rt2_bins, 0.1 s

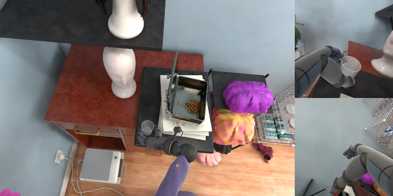R 494 -165 1123, 71 71 1, 70 -70 -11, 83, tips 17 -11 104, 26 92 107, 7 92 107. L 503 305 823, 74 36 -57, 44 -90 0, 46, tips 18 -6 106, 26 -68 107, 7 -68 107. Camera 273 307 1601, 45 1 -89, 9 -100 3

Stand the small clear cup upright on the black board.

0 128 128 128 128 128 128 0 128 128 128 128 128 128 128 128 128 128 128 128 128 128 128 76 128 132 128 128 123 128 128 123 128
